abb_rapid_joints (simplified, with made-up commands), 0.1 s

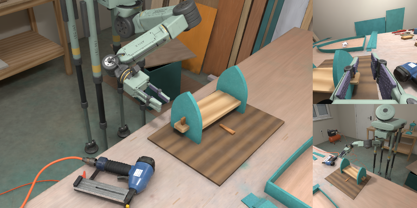R joints -16 113 103 124 144 107 -111, 747 -225 188, 95 20 -24, 17 -97 -15, 33. Torso joints 608. Base. Camera 1493 -825 884, -64 49 -59, 62 79 0
MoveAbsJ [-15.9,113.0,102.9,124.4,143.7,107.0,-110.9], v10, fine, tool0;
g_MoveTo 33.2;
Set_torso [607.9];
Set_base [0.0,0.0,0.0];

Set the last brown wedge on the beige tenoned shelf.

MoveAbsJ [-24.2,115.1,91.9,122.7,133.8,100.3,-101.8], v500, fine, tool0;
g_MoveTo 32.6;
